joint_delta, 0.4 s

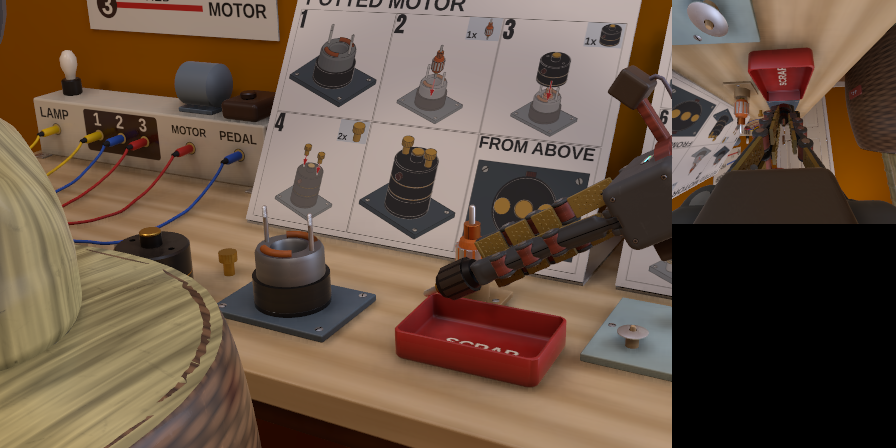R joints 45 33 36 83 36 80 19, 436 -176 90, -2 85 -53, -100 -2 1, 14. Torso joints 265. Camera -253 -459 411, 78 51 -36, 53 -85 -5

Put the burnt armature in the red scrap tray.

R500506501497501498498494
